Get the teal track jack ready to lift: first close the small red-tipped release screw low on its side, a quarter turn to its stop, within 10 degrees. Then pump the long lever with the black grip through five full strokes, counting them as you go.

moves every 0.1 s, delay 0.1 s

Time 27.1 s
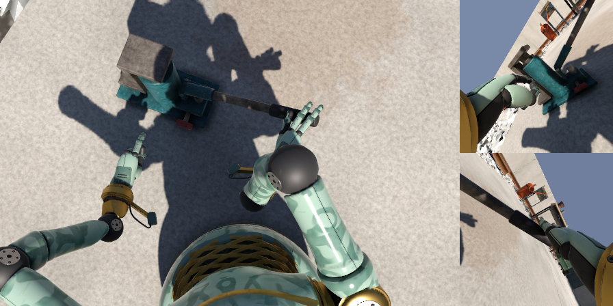C584 R536717284548584526538453580022t546587563i522620581m501623592e523640258 L445735274504591541492541409000t528434579i524408602m504467554e411661220

R488474503496501490500m499495504
R497492500499500497500m500497503
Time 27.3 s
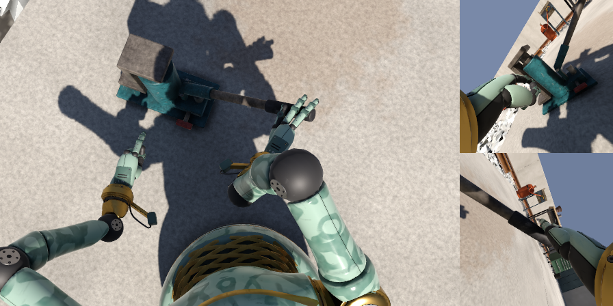C584 R533711284555580524535452581021t546587562i522620581m501621593e522636256 L445735274504591541492541409000t528434579i524408602m504467554e411661220

R506512497502500505500m500498502
R513530494504501511500m500499501
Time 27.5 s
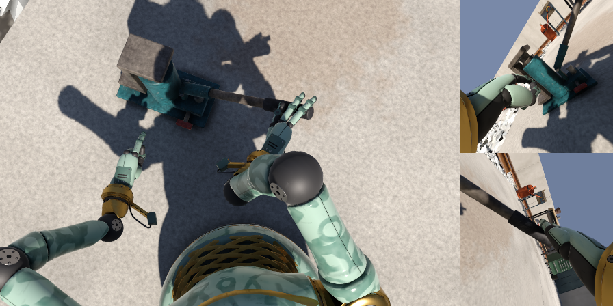C584 R533711284554580525535452581022t546587562i522620581m502624591e522636256 L445735274504591541492541409000t528434579i524408602m504467554e411661220

R517544493505501516500m500497503
R517550493505501518500m500498503
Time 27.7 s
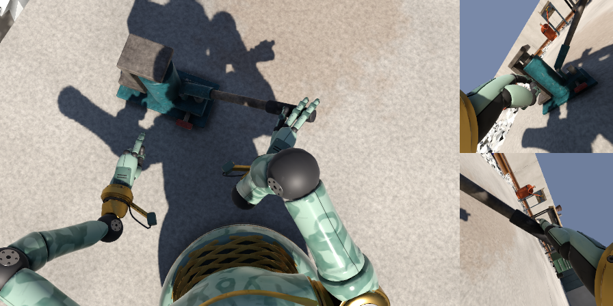C584 R536718283547584528539452579025t546587562i522620581m503628587e522640258 L445734273504591541492541409000t528434579i524408602m504467554e411661220

R514552493504501519500m500496504
R510553494504501520500m499495506
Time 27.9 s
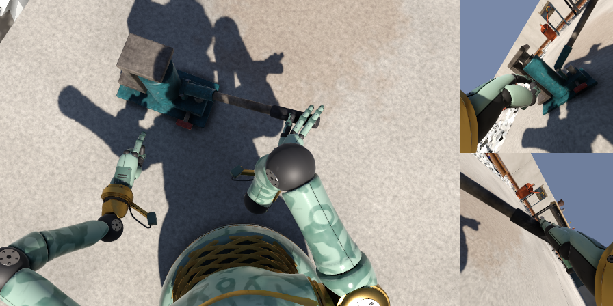C584 R539728282537587533544453576027t546587562i522620581m504632582e522648261 L445735274504591541492541409000t528434579i524408602m504467554e411661221

R508553495504501519500i500499501m499491510
R504547497503500517500i500500501m498491511
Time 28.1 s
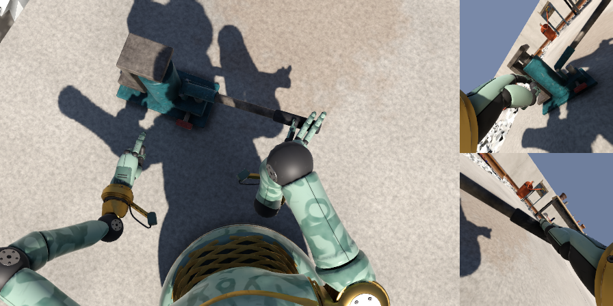C584 R540739282525590537550456574027t546587562i523621581m505633580e523657263 L446734274504591541492541409000t528434579i524408602m504467554e412661221

R502539498502500515500m497490511
R500528498500501511500m496490511
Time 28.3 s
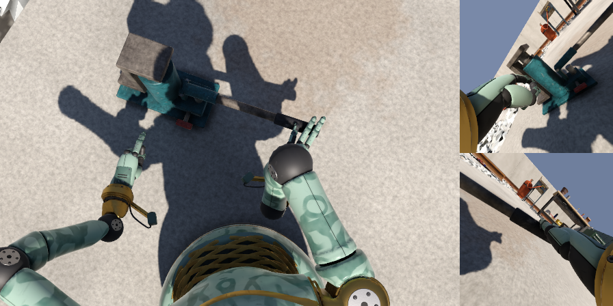C584 R541747281516590540554458573027t546587562i523621581m505633581e525667263 L446735274504591541492541409000t528434579i524408602m504467554e412661221

Rm496489511
R500501498496500501500i499497503m495489512
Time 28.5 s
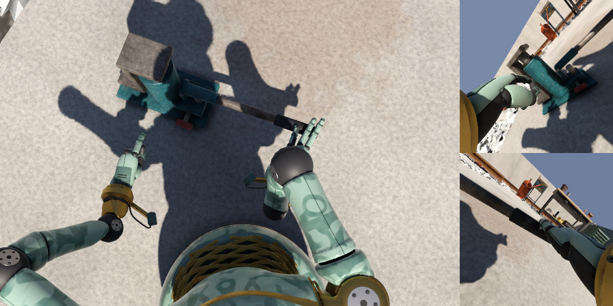C584 R541749282513590542556458572028t546587562i523622579m506633580e526671263 L445734274504591541492541409000t528434579i524408602m504467554e412661221

R500487498494500496500m494488512
R498470500493501490500i499499501m495488511
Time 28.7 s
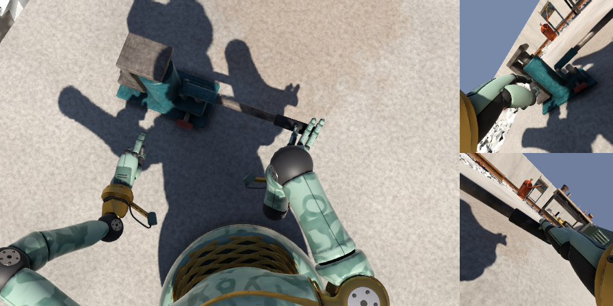C584 R541748281515590540554458573025t546587562i523620582m505630585e526670263 L445735274504591541492541409000t528434579i524408602m504467554e412661221

R496458501492501486500m496491507
R493455501493501485500i500501499m497493505
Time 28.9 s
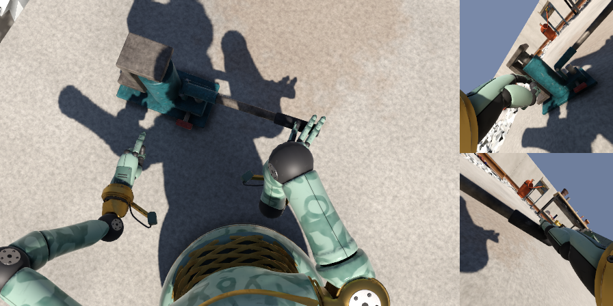C584 R541740282524590536551457575024t546587562i522620582m503627588e524663263 L445735274504591541492541409000t528434579i524408602m504467554e412661221

R490455503493501485500
R488456504493501484500m497494503e504462493
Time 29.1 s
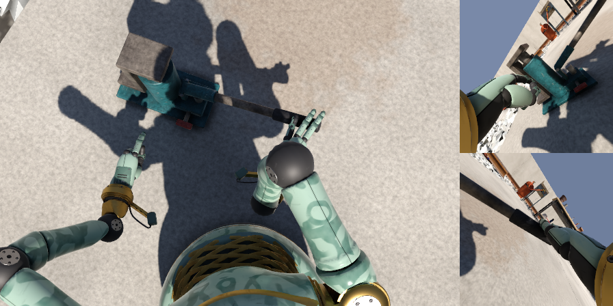C584 R539729282535588532545454577023t546587562i522620582m503626588e523653262 L445735274504591541492541409000t528434579i524408602m504467554e411661220

R486457505494501484500m498494504e507470494
R486463505495500487500e503476492
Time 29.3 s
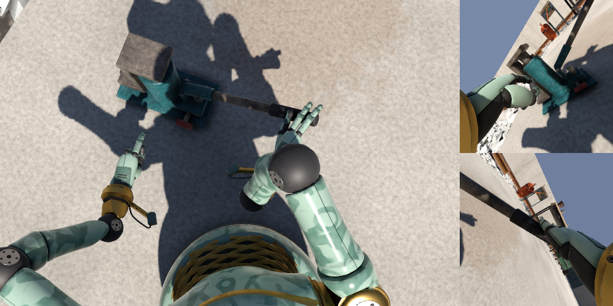C584 R536719283546584527540453579023t546587562i522620582m502624588e523644260 L445735274504591541492541409000t528434579i524408602m504467554e411661220

R488473504496500490500m499498502
R497493501499501497500
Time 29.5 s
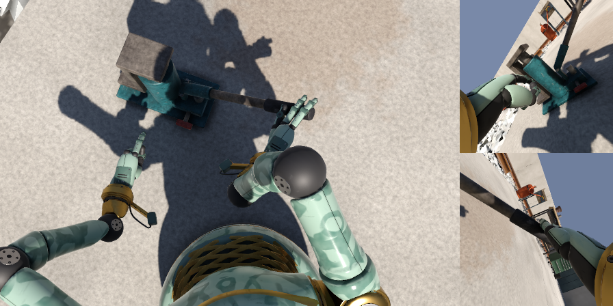C584 R534712284554581525535452581022t546587562i522620582m502623589e524638258 L445735274504591541492541409000t528434579i524408602m504467554e411661220

R506512497502501505500m500501500
R513529495504500511500m502504498
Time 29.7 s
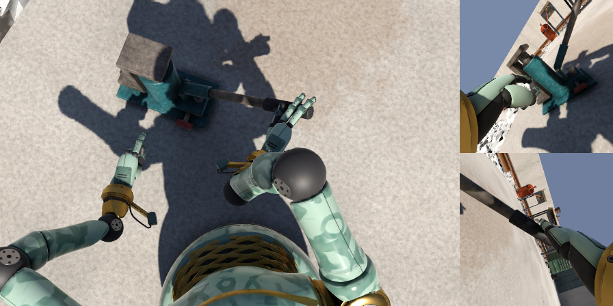C584 R534712284554581524535452580022t546587562i522620582m502623589e523637257 L446735274504591541492541409000t528434579i524408602m504467554e411661220

R517542493505500516500t502499500m501502500
R516550492505500518500m501500501
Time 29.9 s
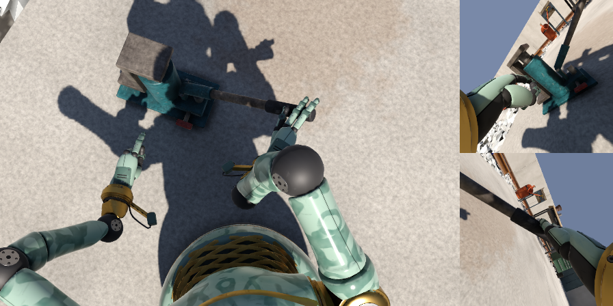C584 R537720283544585529540452578026t546587562i523622579m504631583e524644260 L445734273504591541492541409000t528434579i524408602m504467554e411661220

R514552493504501519500t503499501m500497505
R510553494504501519500t503499501i499497503
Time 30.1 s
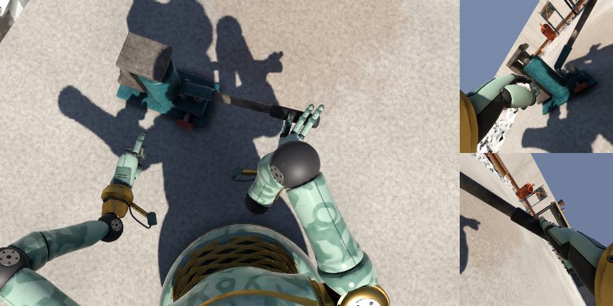C584 R539728282536587533544453576028t547587561i523623578m504632581e524648262 L445735274504591541492541409000t528434579i524408602m504467554e411661220

R507553495504501518500t502499501i499496504m499495507
R504548496503500517500t497500501i499496504m498492510
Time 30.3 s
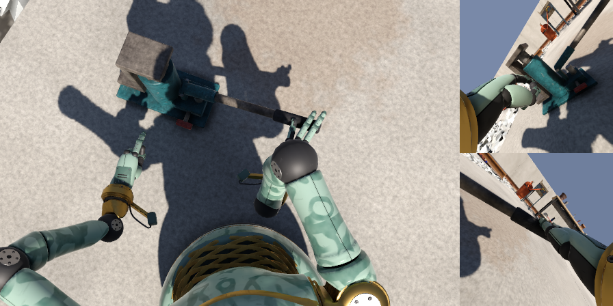C584 R540741282522590538552456574029t549587562i523622579m505635578e526663264 L446735274504591541492541409000t528434579i524408602m504467554e412661221

R502539497502500514500m498491512
R501528498500501510500t496501502i498497504m497490512
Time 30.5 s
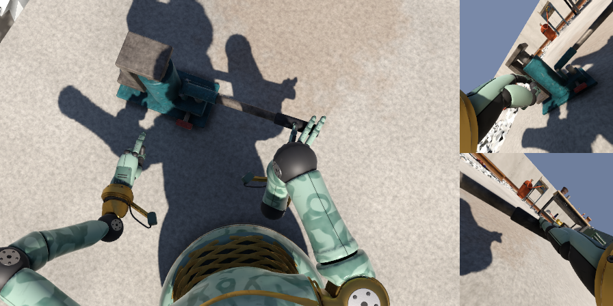C584 R541748282514590541555458573028t548587562i524621580m506634578e527670264 L445735274504591541492541409000t528434579i524408602m504467554e412661221

R500518498t498500502m497489513
R500512498498501504500t498500502m496490513
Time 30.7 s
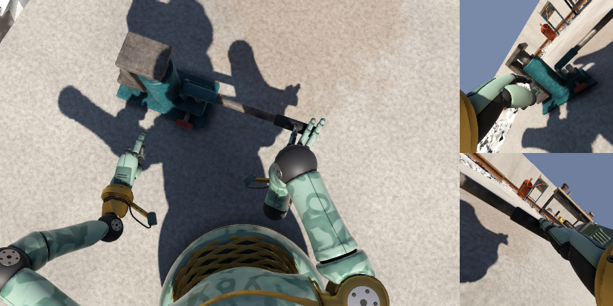C584 R541750282512590542556459572028t548587562i524621580m506634579e528672263 L445735274504591541492541409000t528434579i524408602m504467554e412661221

Rt497500502i497497504m496489514
R500510498t496500502m495488515
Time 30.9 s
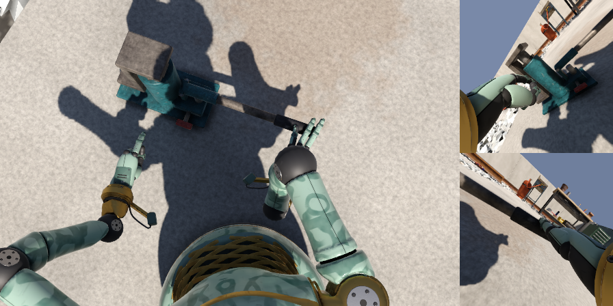C584 R540750282512590543556458572029t548587562i524622579m506635578e528673263 L445735273504591541492541409000t528434579i524408602m504467554e412661221

Rm495488515
R500509498i497496505m494487516
R500502498495500501500i497495506m494485517
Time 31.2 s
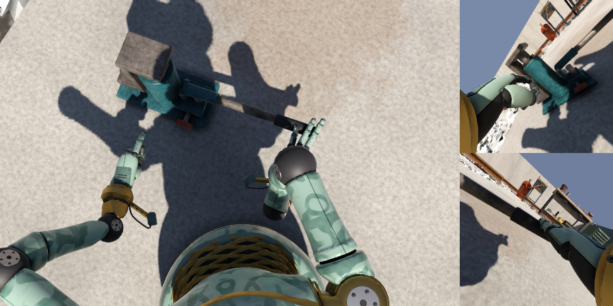C584 R540750282512589543556458571029t547587563i523621580m505635577e528672263 L445735273504591541492541409000t528434579i524408602m504467554e412661221

R500492498494501498500t496501501m494484518
R499476499493501493500m495485515
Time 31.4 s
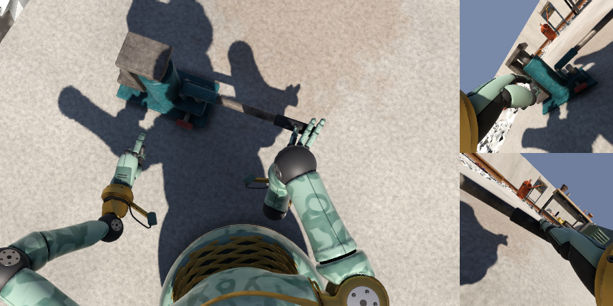C584 R541750282513590542555458572027t546587563i522620581m504633581e528671263 L445735274504591541492541409000t528434579i524408602m504467554e412661221

R497462499493501488500t501500500m497487512
R495457500493501486500t503500499m497488510
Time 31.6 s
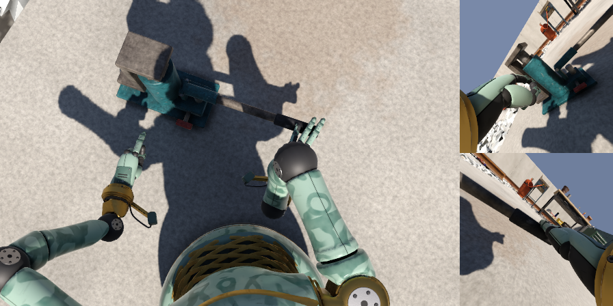C584 R541742282522590537552458574022t543588564i521618584m502627588e526660264 L446735274504591541492541409000t528434579i524408602m504467554e411661221

R492457502493501486500m498490509e498460495
R489457503494501485500i500499501
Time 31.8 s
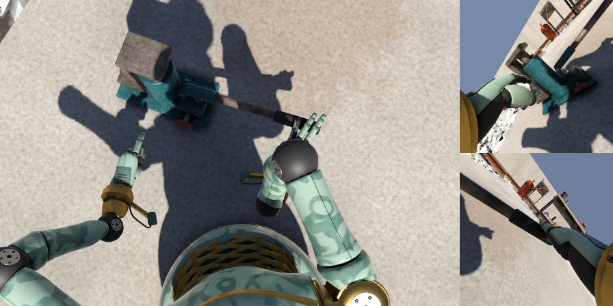C584 R540732282532589532547455576021t546587563i521617585m502624590e525651263 L445735274504591541492541409000t528434579i524408602m504467554e411661220

R487458504494500484500t501500500i501501499m499491507
R484459505494500484500i502503497m499492507
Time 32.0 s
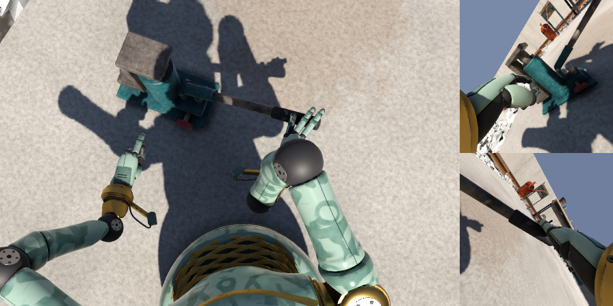C584 R538724283540587529543454578020t546587563i520617585m502624591e525647262 L445735274504591541492541409000t528434579i524408602m504467554e411661220

R482459506495501486500t501500500i502503496m500494505
R484457505496501491500t499501500i501502497m501497503
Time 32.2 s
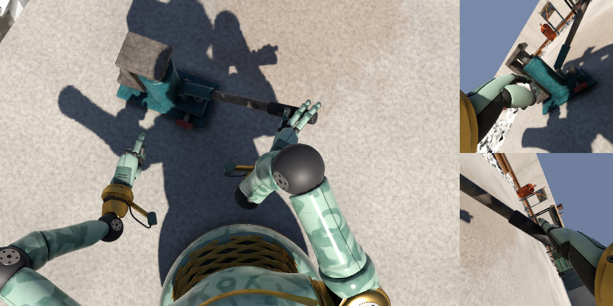C584 R535715284550583526537453580020t547587563i521618584m501621593e524639258 L445735274504591541492541409000t528434579i524408602m504467554e411661220

R486457504498500496500t499500500
R490460504501500500500i500501499m502508492
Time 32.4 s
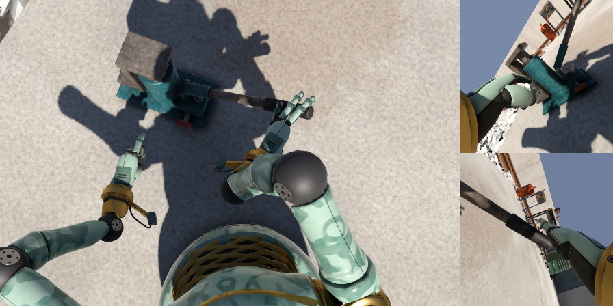C584 R532706285557579522534453581019t547587563i522620582m501618596e524633255 L445735274504591541492541409000t528434579i524408602m504467554e411661220

R493467502501500502500m502510490
R496475501501500503500t501500500m501508492
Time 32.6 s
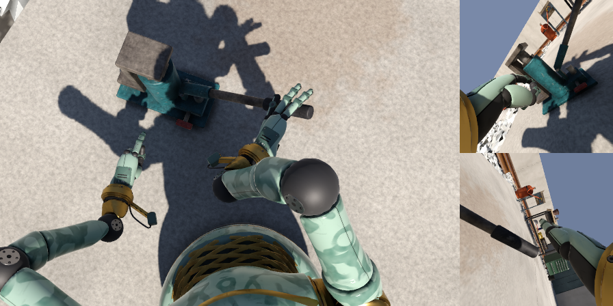C584 R529697286557579523534452581020t546587563i522620581m502620595e526627252 L445735274504591541492541409000t528434579i524408602m504467554e411661220

R498482501501500503500m501504496
R499491501m500502498
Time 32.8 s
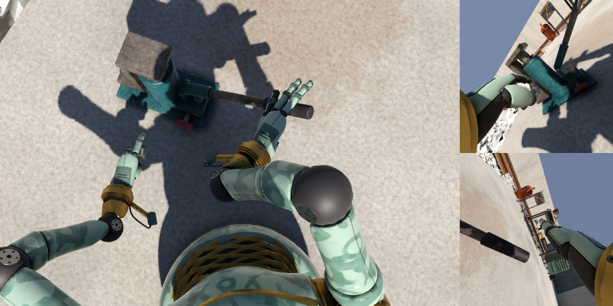C584 R528691286555580523535453581024t546587563i522621581m503627588e529623250 L445735274504591541492541409000t528434579i524408602m504467554e411661220

R500498500501500500500
hold
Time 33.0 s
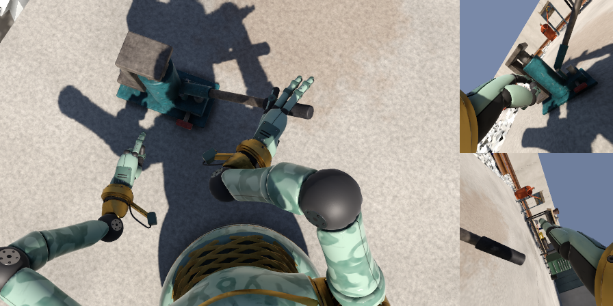C584 R528689286554581523536453581025t547587563i522621581m504628586e530621249 L445735274504591541492541409000t528434579i524408602m504467554e411661220

hold
hold
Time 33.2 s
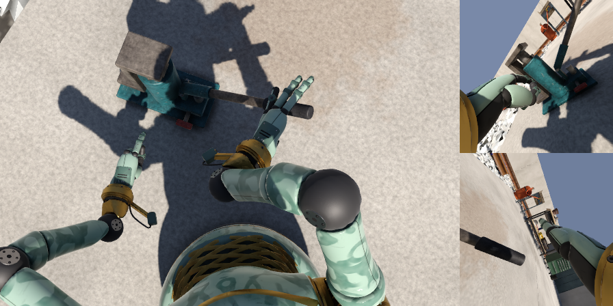C584 R528689286554581524536452580025t547587563i522621581m504628586e530621249 L445735274504591541492541409000t528434579i524408602m504467554e411661220

hold
hold
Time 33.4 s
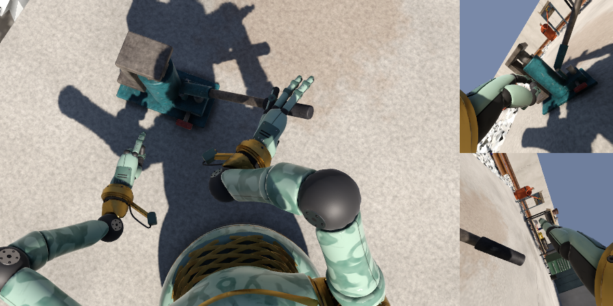C584 R528689286554581524536452580025t547587563i522621581m504628586e530621249 L445735274504591541492541409000t528434579i524408602m504467554e411661220

hold
hold
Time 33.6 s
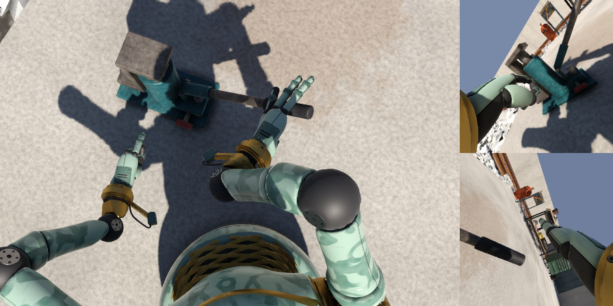C584 R528689286554581524536452580025t547587563i522621581m504628586e530621249 L445735274504591541492541409000t528434579i524408602m504467554e411661220

hold
hold
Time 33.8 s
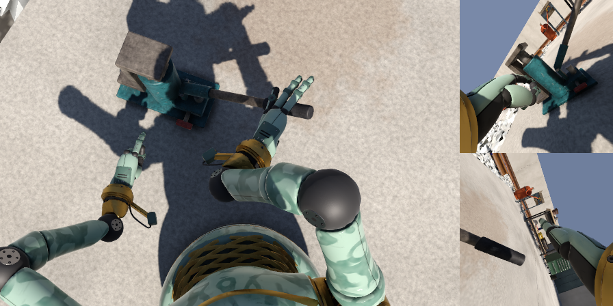C584 R528689286554581524536452580025t547587563i522621581m504628586e530621249 L445735274504591541492541409000t528434579i524408602m504467554e411661220

done
